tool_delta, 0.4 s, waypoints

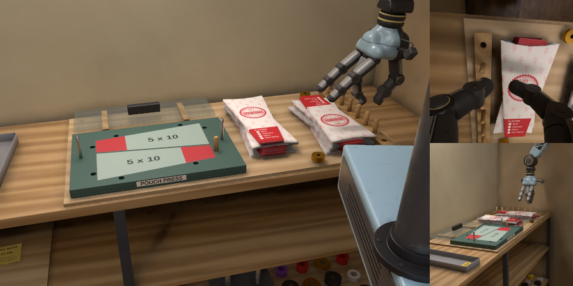R 381 452 1040, -10 100 -2, -96 -10 -25, 21, tips 0 -23 176, 30 125 157, 0 21 178, -30 125 157. Camera 582, -1 49 87, 100 1 0

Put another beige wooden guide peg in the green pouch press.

R501464533501500500501t500500500i500500501m500500500r500500501
